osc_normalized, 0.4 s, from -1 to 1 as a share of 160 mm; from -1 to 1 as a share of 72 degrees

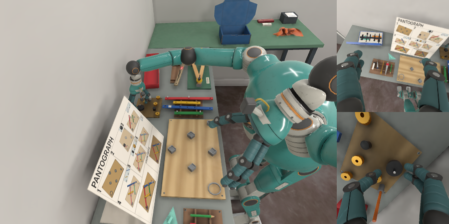R 658 -263 41, 0 1 -100, 85 52 0, 50, tips 0 -34 145, 12 33 147, -12 33 147. L 378 376 435, 68 -2 -73, 3 -100 6, 126, tips 0 75 145, 12 -74 147, -12 -74 147. Base. Camera 480 649 809, 2 -73 -68, -100 3 -6

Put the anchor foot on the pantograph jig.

[0.014, 0.002, -0.095, 0.000, 0.000, 0.000, 0.21, 0.000, 0.000, 0.000, 0.000, 0.000, 0.000, 0.000, 0.000, 0.000, 0.000, 0.000, 0.000, 0.000, 0.000, 0.000, -1.00, 0.000, 0.000, 0.000, 0.000, 0.000, 0.000, 0.000, 0.000, 0.000, 0.000, 0.000, 0.000]
